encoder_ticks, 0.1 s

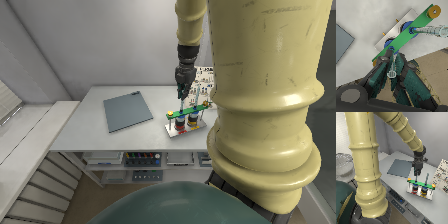R joints 161 -3 -34 131 22 -36 27, 482 -449 285, 0 1 -100, -98 -21 0, 8. Torso joints 705. Head -39 45. Camera 113 -51 705, 55 -44 -71, -63 -78 0
3877,2020,1658,3537,2303,1634,2357,8,705,1606,2564

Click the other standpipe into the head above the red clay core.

3874,2022,1659,3538,2304,1639,2357,0,705,1608,2564
